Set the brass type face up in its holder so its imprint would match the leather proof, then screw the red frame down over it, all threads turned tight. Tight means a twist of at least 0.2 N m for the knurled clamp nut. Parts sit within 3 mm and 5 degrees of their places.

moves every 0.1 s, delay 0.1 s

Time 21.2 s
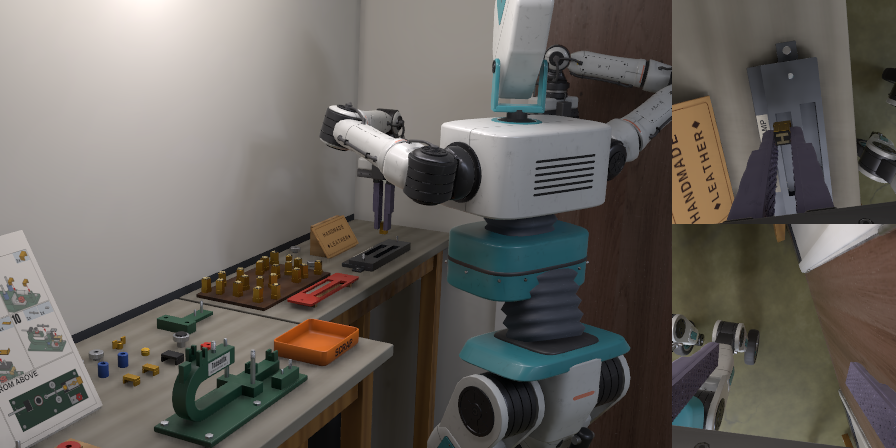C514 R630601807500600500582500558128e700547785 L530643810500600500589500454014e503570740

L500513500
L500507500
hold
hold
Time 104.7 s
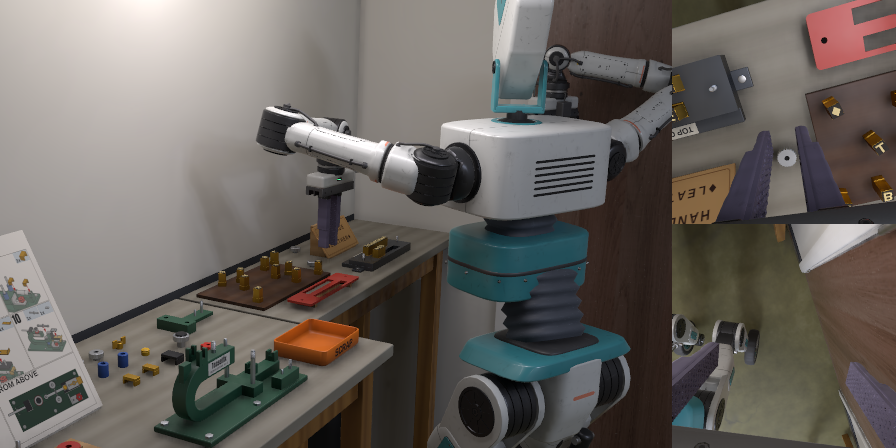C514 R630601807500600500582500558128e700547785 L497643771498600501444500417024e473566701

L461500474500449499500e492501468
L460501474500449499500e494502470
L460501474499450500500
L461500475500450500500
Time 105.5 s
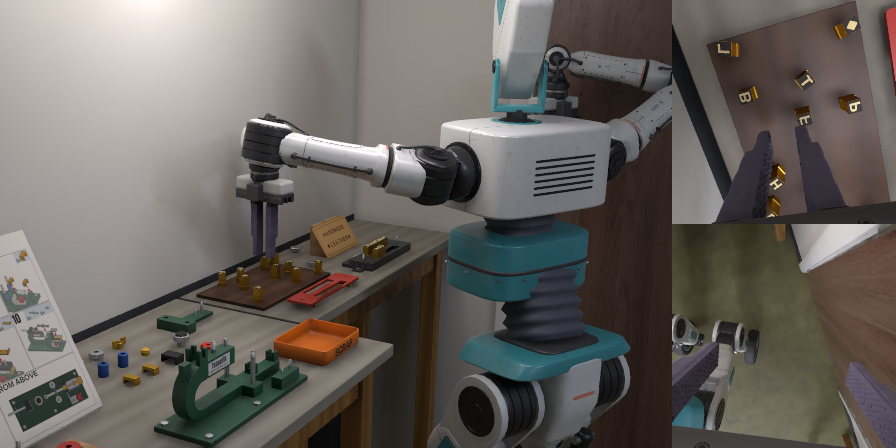C514 R630601807500600500582500558128e700547785 L461644748500600500583500444024e468568674

L476500485500469501500
L483502489500478501500
L490505494500488500500
L496508498500495500500
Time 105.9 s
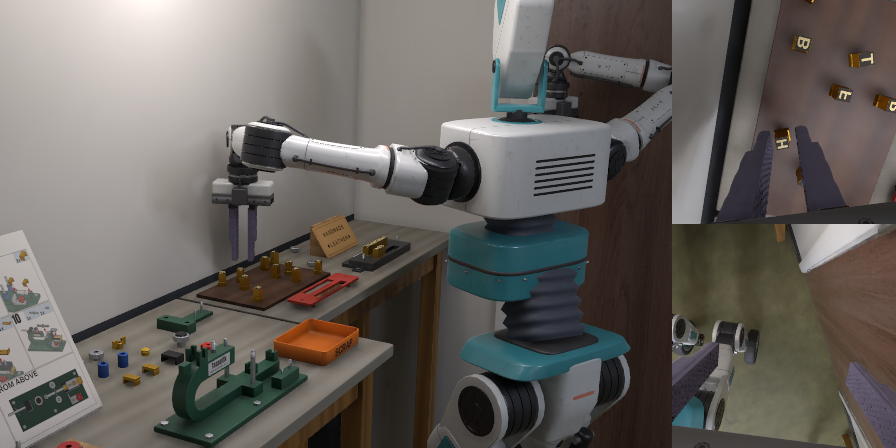C514 R630601807500600500582500558128e700547785 L450644741500600500600500492024e468569668

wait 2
L500500500
hold
L500501500
L500507500
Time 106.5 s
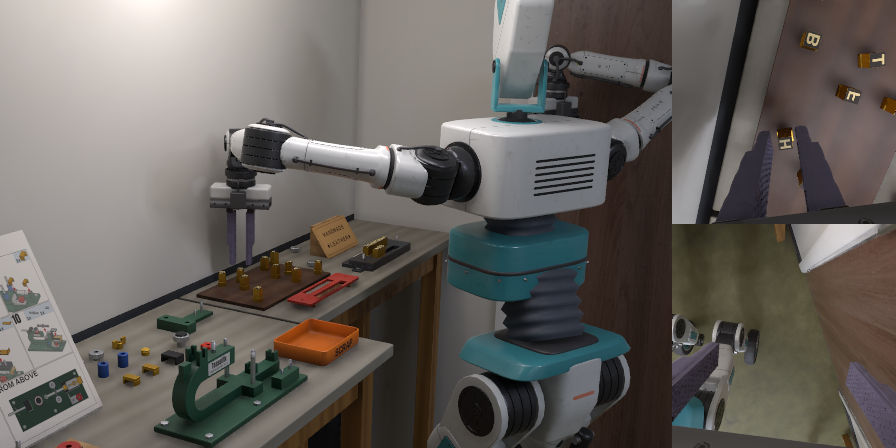C514 R630601807500600500582500558128e700547785 L449646740500600500600500494024e468569668

L500513500
L500515500
L500513500500500501476
L500507500
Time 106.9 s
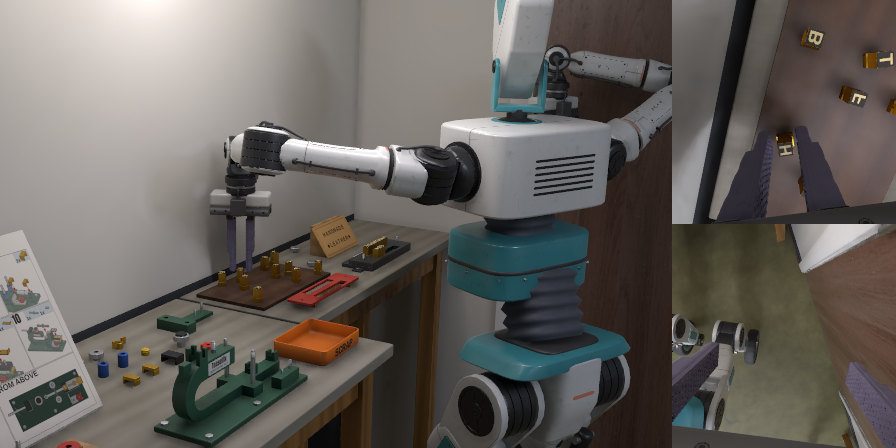C514 R630601807500600500582500558128e700547785 L449650740500600500600500494024e468571669

hold
hold
hold
hold
hold
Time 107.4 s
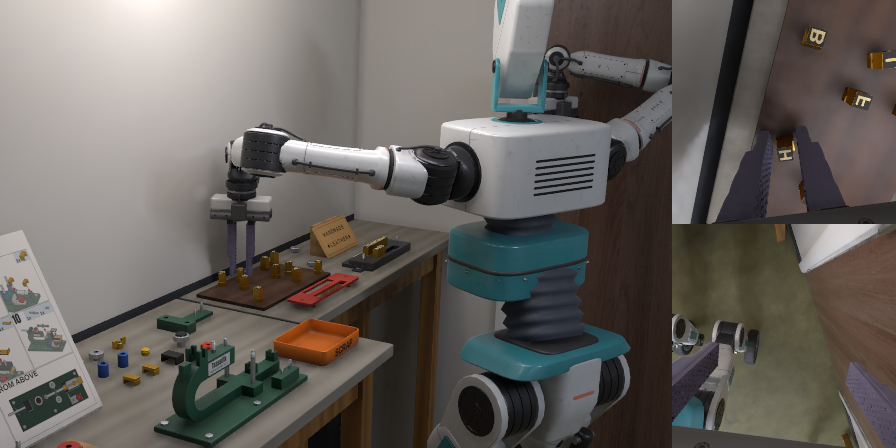C514 R630601807500600500582500558128e700547785 L449653740499600500600501494024e468572669

hold
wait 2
L500499500
L500492500
L500483500
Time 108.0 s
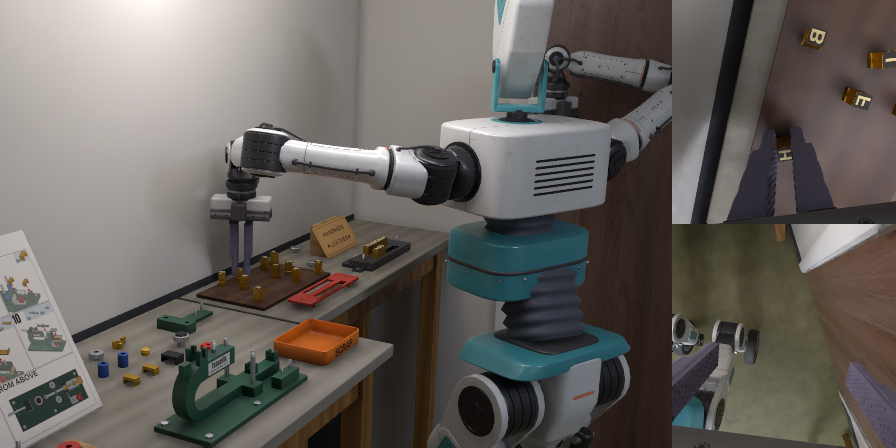C514 R630601807500600500582500558128e700547785 L449653740499600500600501494014e468571669

L502474501
L505469504500501500500
L517478512500503499500e502487507
L531490521500504499500e501489516
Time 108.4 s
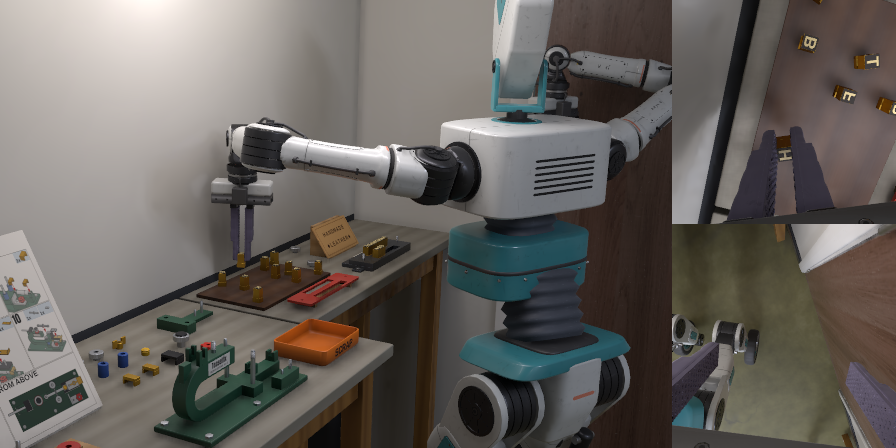C514 R630601807500600500582500558128e700547785 L450642741499600500600501493014e468569668

L542497529499506500500e501492524
L549500533500507500500e502492531
L551500535500507500500
L552500535500507499500
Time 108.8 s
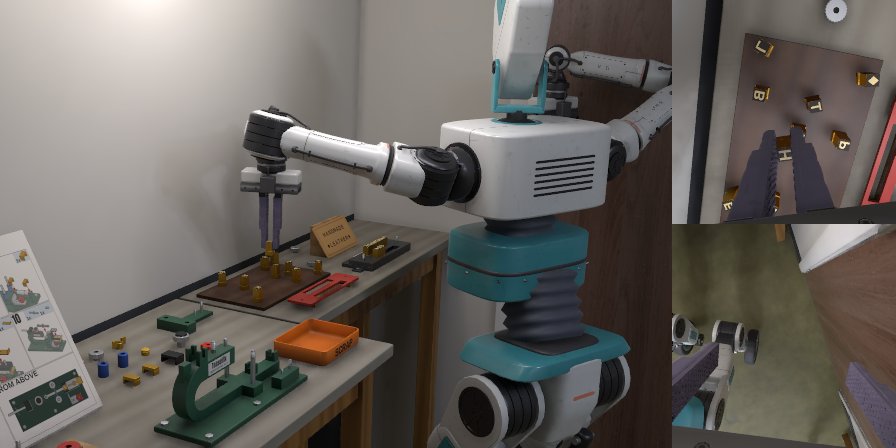C514 R630601807500600500582500558128e700547785 L467640753499600500599501485014e469564678

L552500535500507499500
L551500536501508500500
L552500536501508500500e515493543
L552500535501507499500e519493544
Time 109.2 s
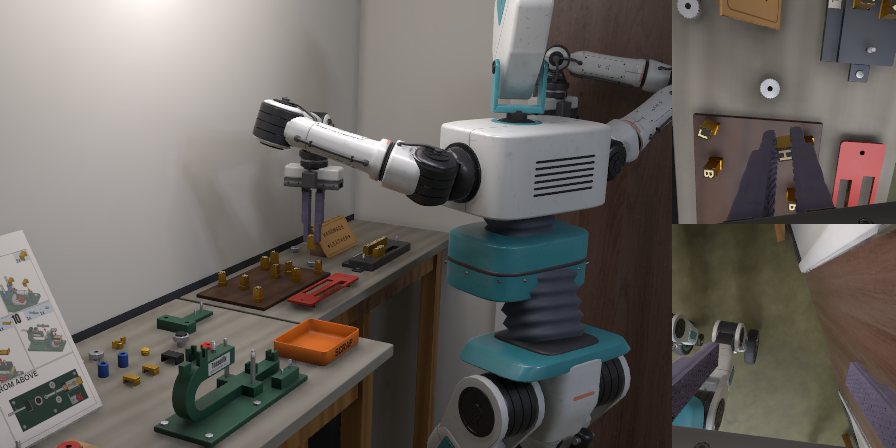C514 R630601807500600500582500558128e700547785 L490640769499600500596501473014e473562697

L551500535500507499500
L551500535500507500500
L550500534501507500500
L546500532501507499500
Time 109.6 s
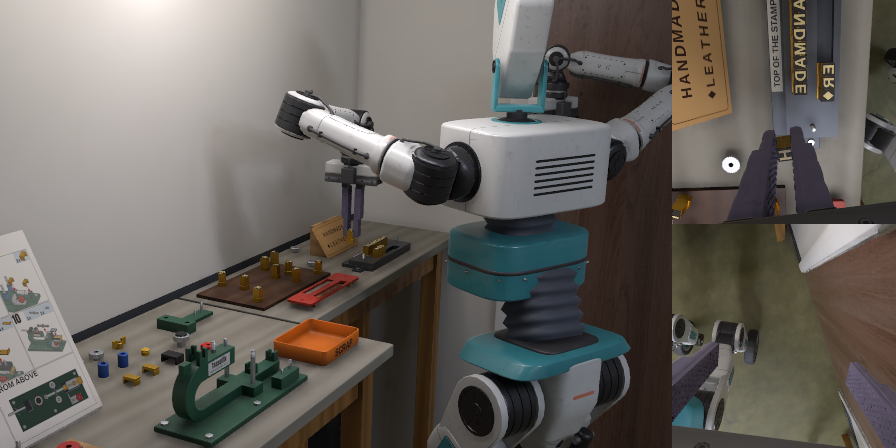C514 R630601807500600500582500558128e700547785 L514640785499600499593500463014e483560718

L537500526501506499500
L528502519501504500500
L516506511
L505509504
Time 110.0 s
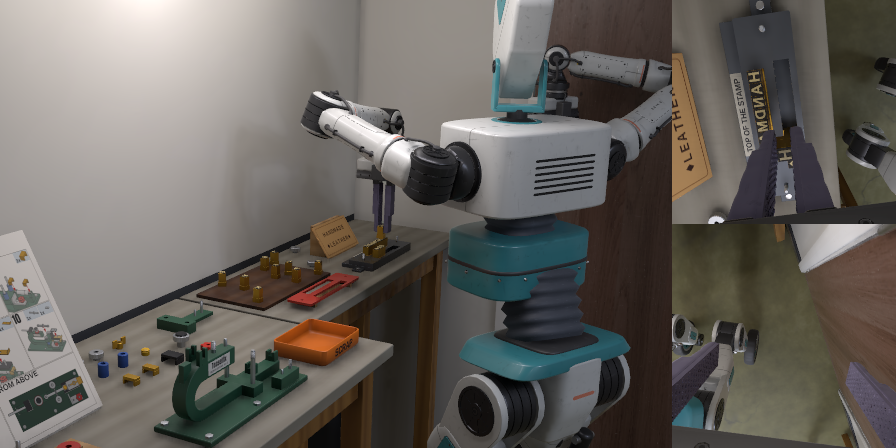C514 R630601807500600500582500558128e700547785 L531640796500600500589500455014e495562732

L500512501
L500514500
L500514500
L499511500
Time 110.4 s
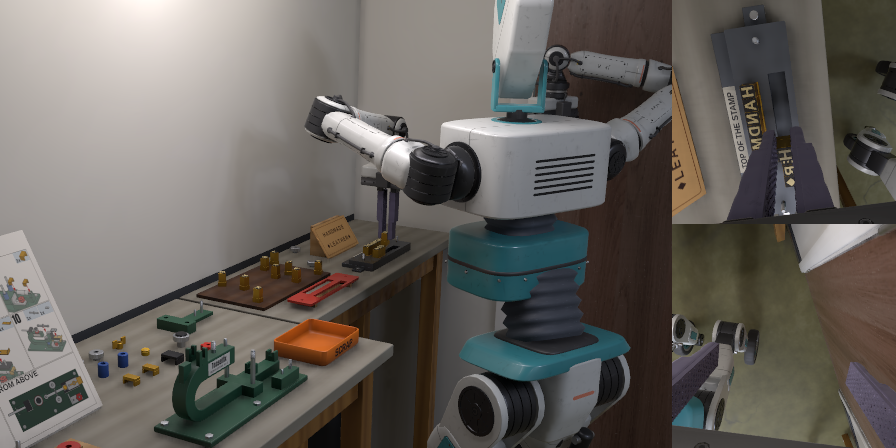C514 R630601807500600500582500558128e700547785 L532645798500600500589500455014e496564733

L499506500
hold
hold
L500500499500501500500
L500501499
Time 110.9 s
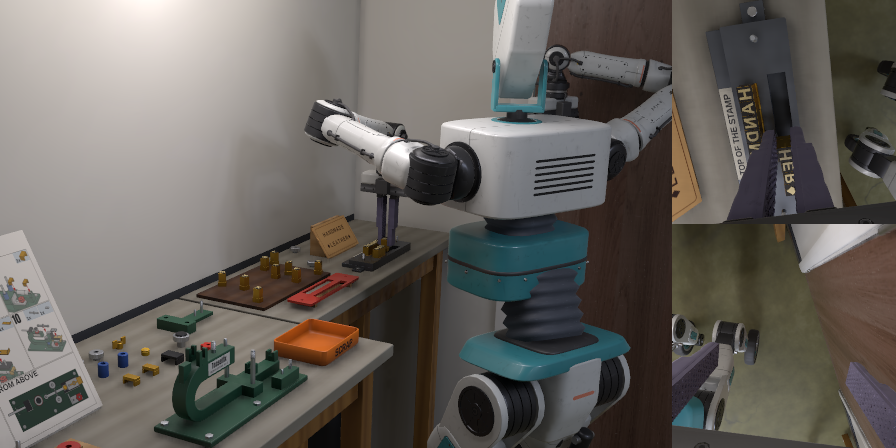C514 R630601807500600500582500558128e700547785 L532649798500600500589500455014e496566734

L501504499
L500507499
L499508498
L498507496e499499499
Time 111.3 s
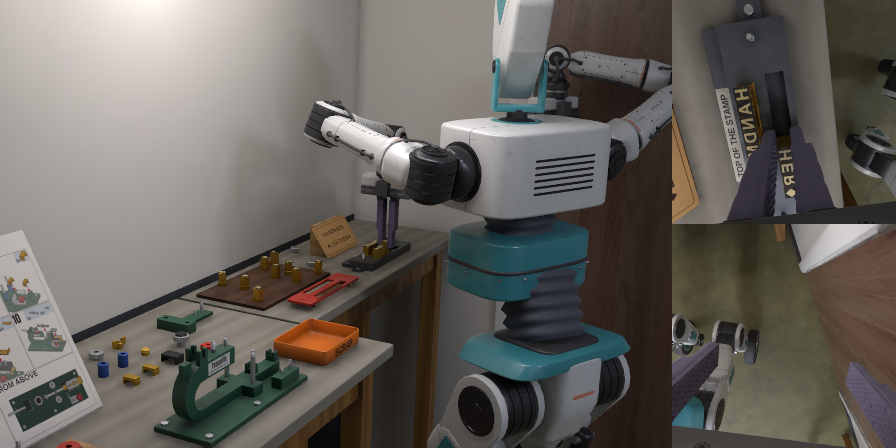C514 R630601807500600500582500558128e700547785 L532650797500600500589500454014e495567734

hold
hold
hold
L500500500500500500510
L500500500500500500505
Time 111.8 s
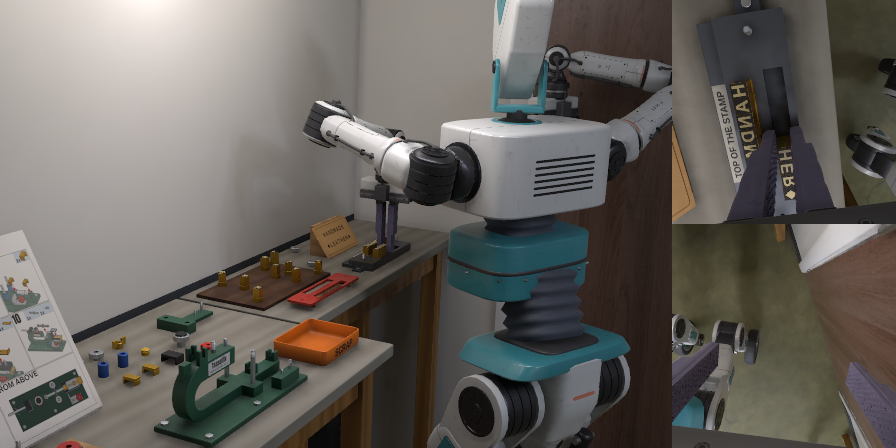C514 R630601807500600500582500558128e700547785 L532652796500600500589500454014e495567733

hold
hold
hold
hold
L500497500
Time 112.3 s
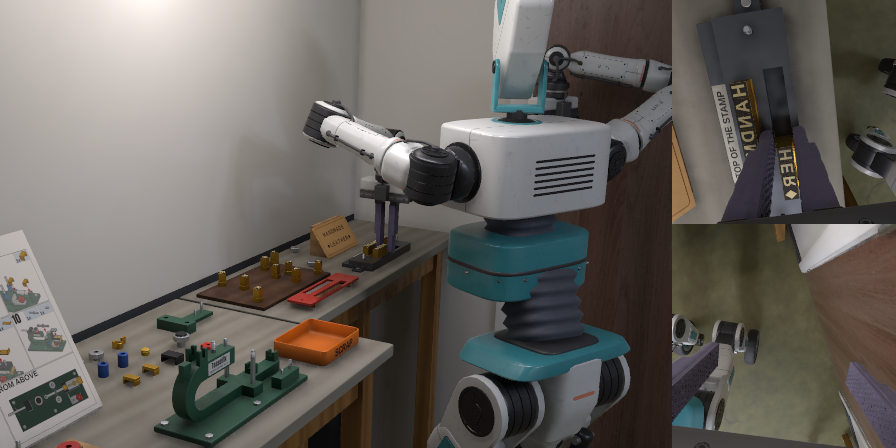C514 R630601807500600500582500558128e700547785 L532652796500600500589500454019e495567733

L500490500
L498482499500502500504
L495479496500507500500
L489482491500515500500
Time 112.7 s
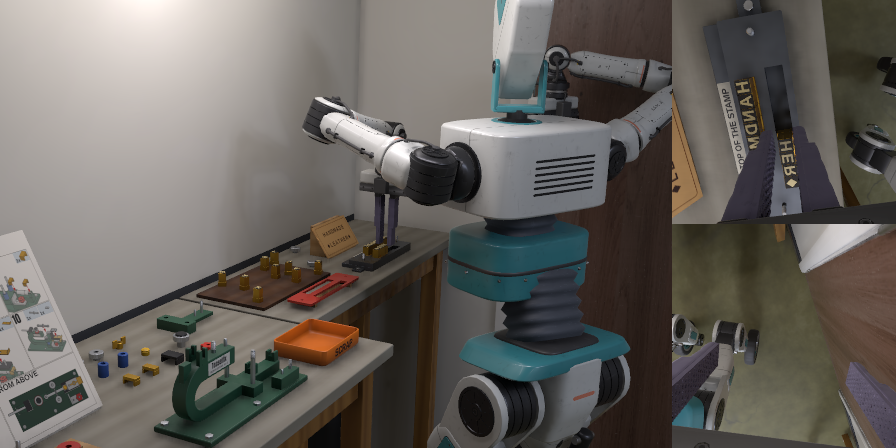C514 R630601807500600500582500558128e700547785 L531647796500600500587500452019e495565732

L479490484499528500500
L469498477499540500500
L463501472500549500500
L461501470500553500500
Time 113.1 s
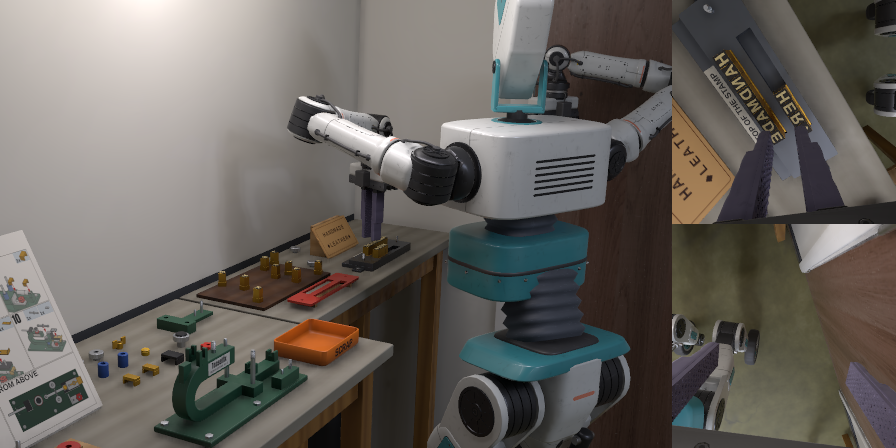C514 R630601807500600500582500558128e700547785 L520643788500600500554500416023e487563724

L460501469499554500500e475505462
L460501469499555500500e479503462
L460501470499555501500
L460501470499554501500
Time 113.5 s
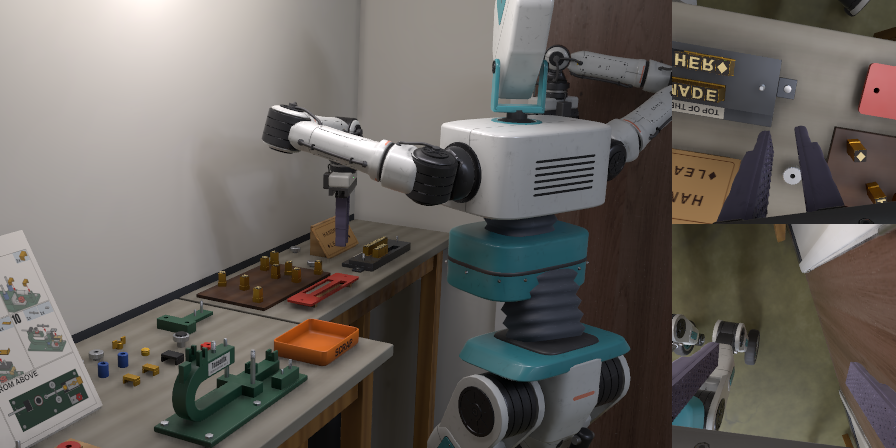C514 R630601807500600500582500558128e700547785 L502643774500600501474501404023e475566707

L460501470499554500500
L460501470499553500500
L464501472500550500500
L469501476500543501500e496503473
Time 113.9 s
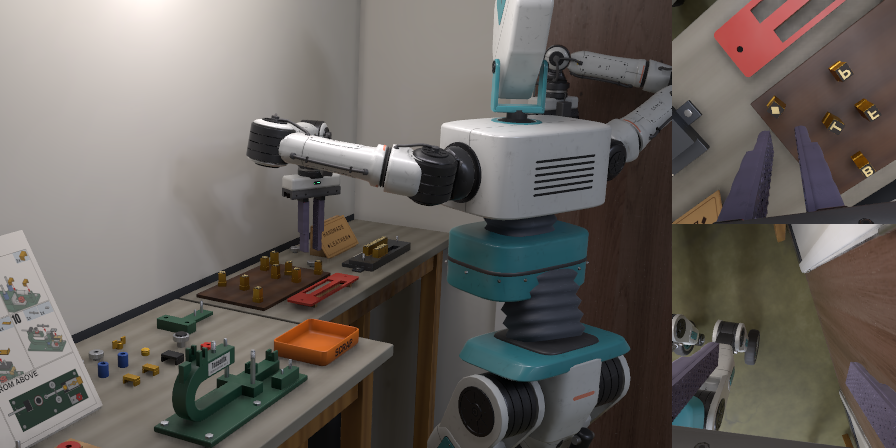C514 R630601807500600500582500558128e700547785 L487644762500600500417500445023e469570689

L476501482499534501500e498500480
L483502488499524501500
L491506493500512500500
L497508497500504500500
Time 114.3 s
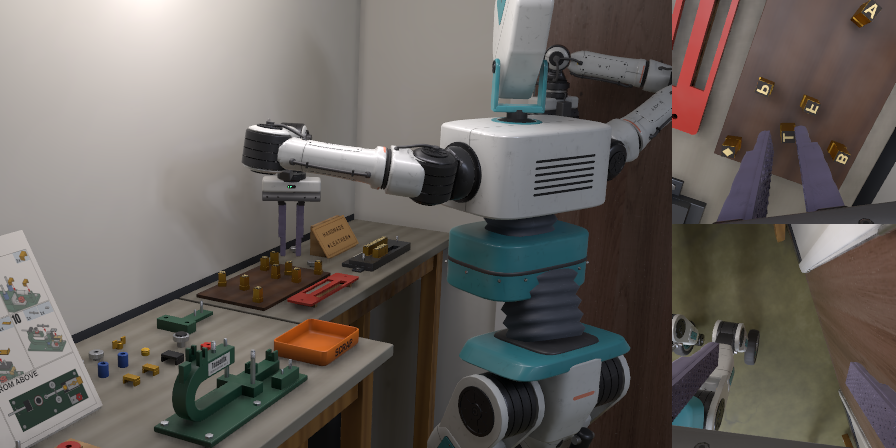C514 R630601807500600500582500558128e700547785 L475645753500600500400500497023e468572679

L499505500
hold
hold
hold
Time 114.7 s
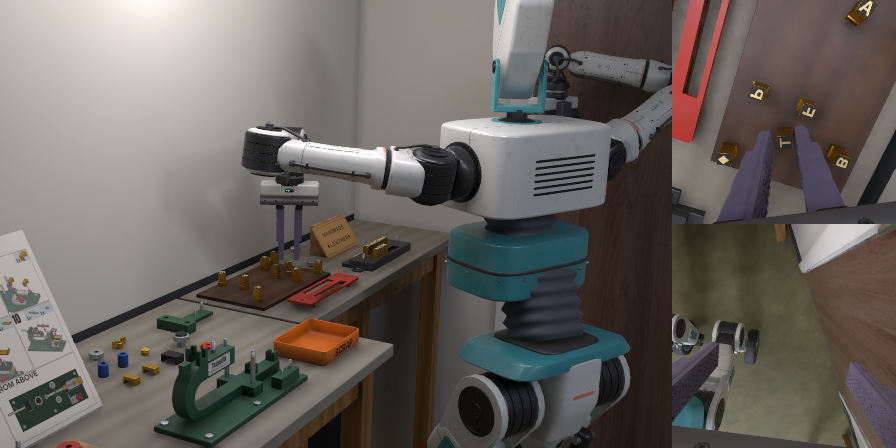C514 R630601807500600500582500558128e700547785 L475646753500600500400500498023e468573678

L500506499
L500513499
L500515499
L500512500500500500477
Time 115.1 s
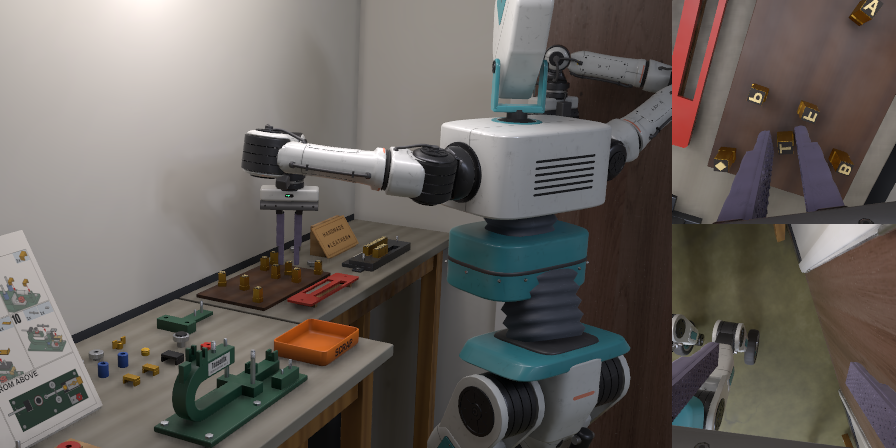C514 R630601807500600500582500558128e700547785 L475650753500600500400500498023e467574678

L500507500
hold
hold
hold
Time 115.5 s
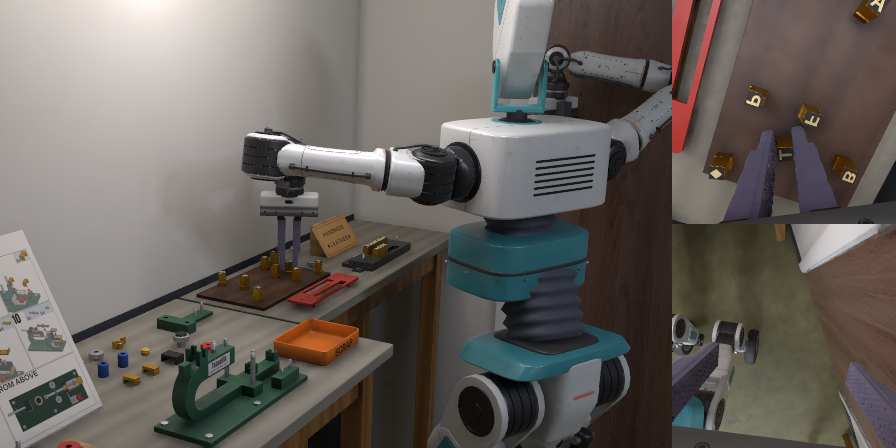C514 R630601807500600500582500558128e700547785 L475653753500600500400500498014e467575678

hold
L500498500
L500492500
L500484500
L501475501500499500500
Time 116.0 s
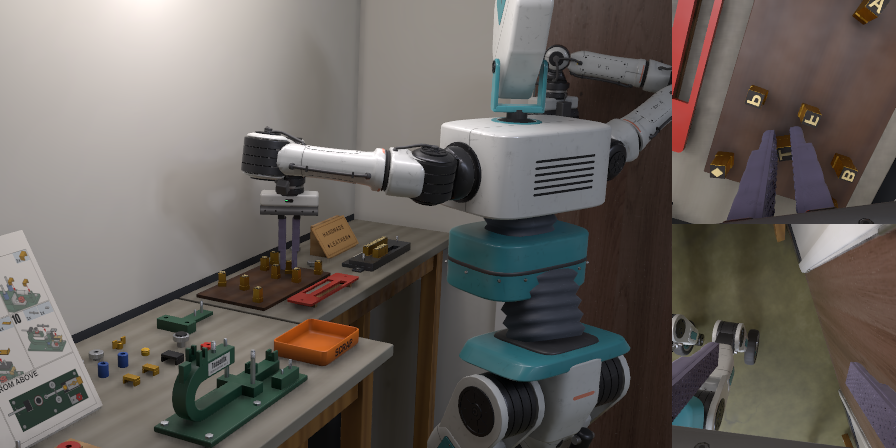C514 R630601807500600500582500558128e700547785 L475651753500600500400500498014e467574678

L503470502500496500500
L510477507499488500500
L517489514499478500500e503488518
L526496523500466500500
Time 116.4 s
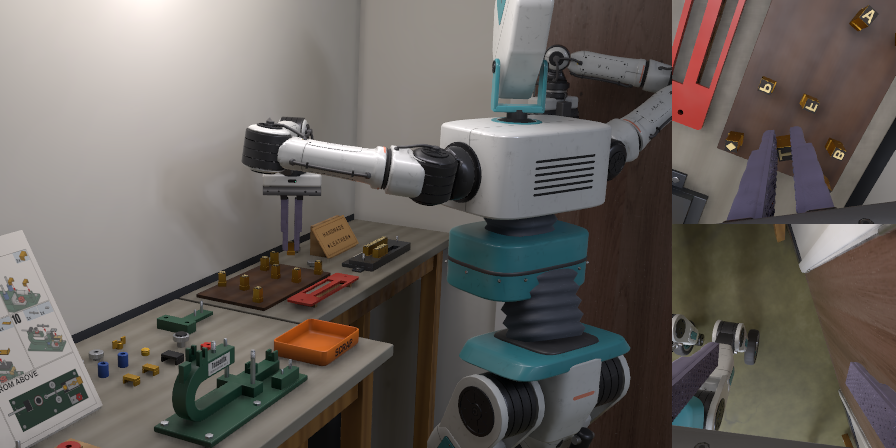C514 R630601806500600500582500558128e700547785 L477640754500600500401500489014e468571680

L534499528500456500500
L539500531501451500500
L540500532501449500500
L540500532501448499500e515491540
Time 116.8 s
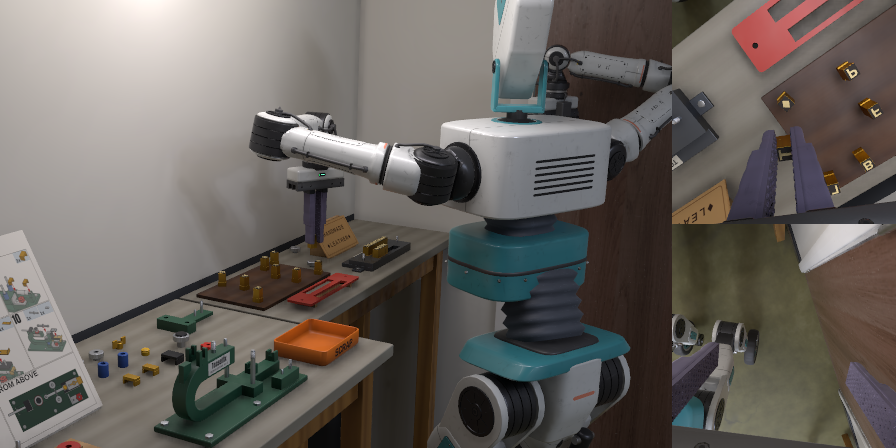C514 R630601807500600500582500558128e700547785 L491639766499600499426499433014e471567694

L540500533501448499500e519490541
L539500533501448500500
L540500532501448500500
L539500532501448500500
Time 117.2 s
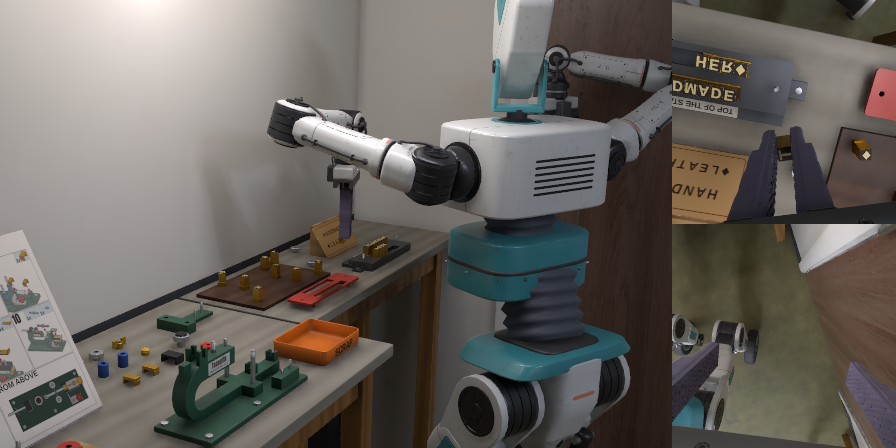C514 R630601807500600500582500558128e700547785 L509640780500600499496499400014e479563712

L539500531501449500500
L535500528501454500500e529494530
L530500525501460500500e527495525
L523501520501468500500e522498519
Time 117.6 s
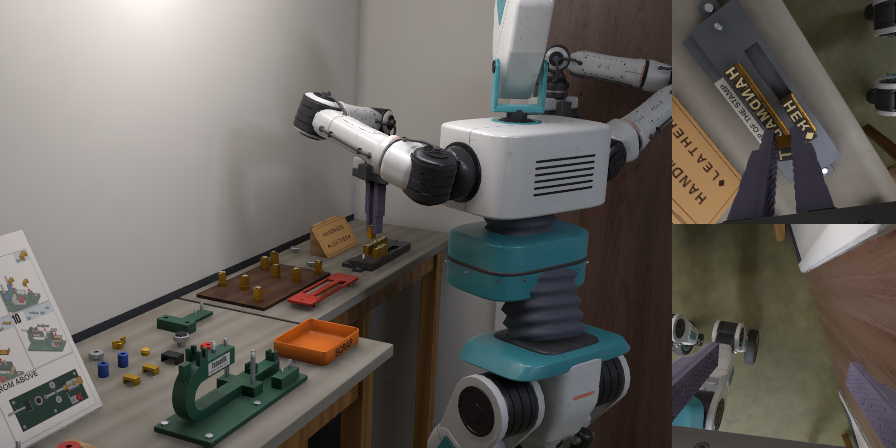C514 R630601807500600500582500558128e700547785 L524640793500600499560500420014e492561728

L517504514501477499500
L509506508501488499500
L503509502500496500500
L500512500
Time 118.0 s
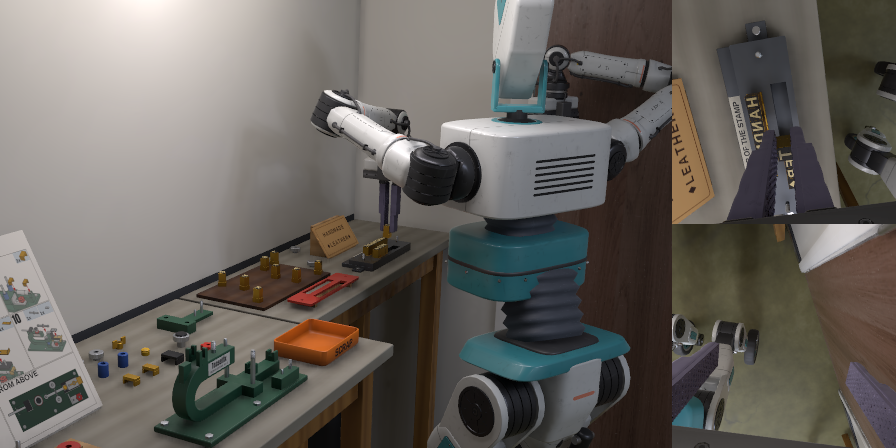C514 R630601807500600500582500558128e700547785 L534641801500600500588500453014e499561735

L500514500
L500513500
L500511499
hold
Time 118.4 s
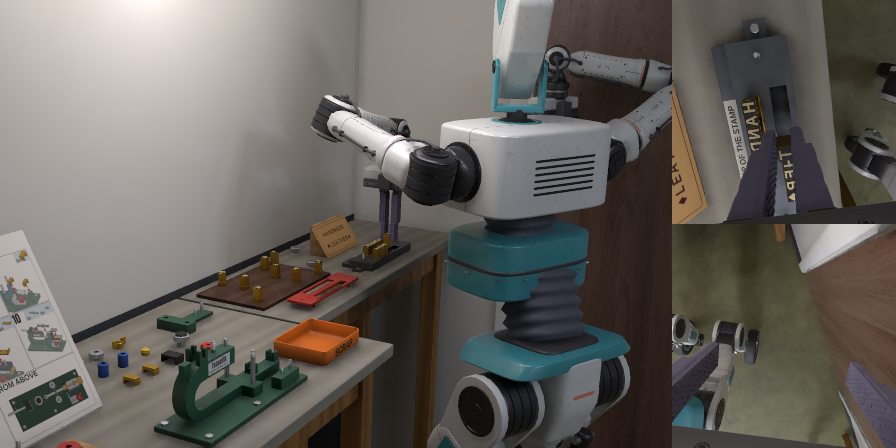C514 R630601807500600500582500558128e700547785 L534647801500600500589500454014e499564736

L500501500
hold
hold
L499500500500499500500
L499502500
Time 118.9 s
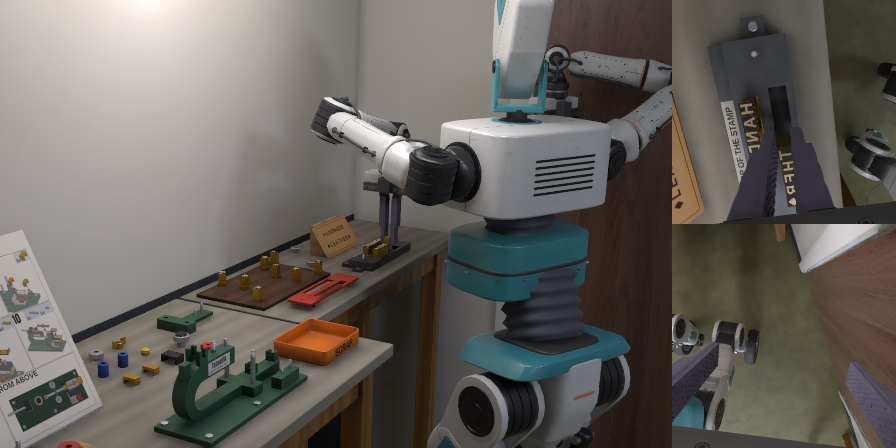C514 R630601807500600500582500558128e700547785 L534648801500600500589500454014e499565736

L500505500
L500507500
L499508498
L497507496
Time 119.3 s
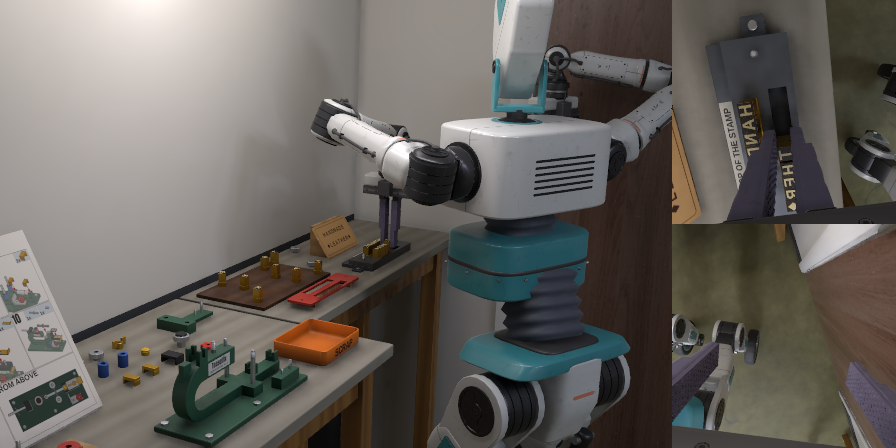C514 R630601807500600500582500558128e700547785 L534651801500600500589500455014e499566736

L498504497
hold
hold
L499501500500500500510
L499501500500500500505
